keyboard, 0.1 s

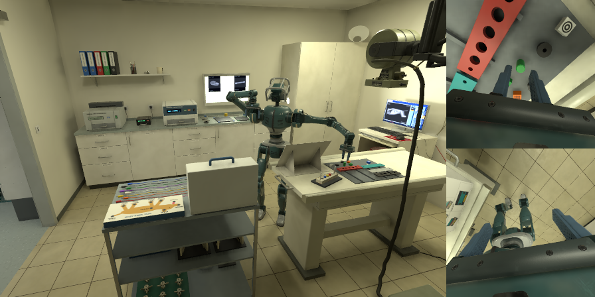R 262 447 2109, 0 100 0, -89 0 45, 110. L 1068 793 1906, -1 100 1, -59 -1 80, 33. Base. Camera 876, 0 34 94, 100 1 0

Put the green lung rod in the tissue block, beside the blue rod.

L> d1 r1
